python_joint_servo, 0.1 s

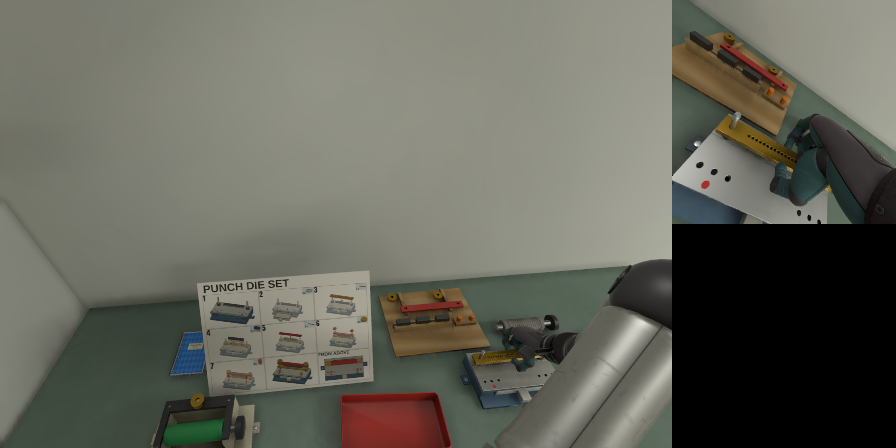R joints 58 55 2 94 -108 -33 62, 434 -359 55, 0 8 -100, 100 -1 0, 11, tips 18 29 107, 18 65 108, 6 45 63, -10 43 55, -22 42 51. Torso joints 767. Base. Camera 28 142 846, 79 -8 -61, -10 -100 0
arm.servo_j([1.005, 0.963, 0.030, 1.642, -1.884, -0.572, 1.084])
arm.gripper.move(0.011)
arm.move_thumb(0.018, 0.029, 0.107)
arm.move_index(0.018, 0.065, 0.108)
arm.move_middle(0.006, 0.045, 0.063)
arm.move_ring(-0.010, 0.043, 0.055)
arm.move_little(-0.022, 0.042, 0.051)
torso.move(0.767)
base.move(0.000, 0.000, 0.000)

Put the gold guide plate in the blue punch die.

arm.servo_j([1.003, 0.970, 0.032, 1.638, -1.880, -0.568, 1.081])
arm.gripper.move(0.000)
arm.move_thumb(0.019, 0.040, 0.102)
arm.move_index(0.019, 0.056, 0.103)
arm.move_ring(-0.010, 0.044, 0.055)
arm.move_little(-0.021, 0.041, 0.051)
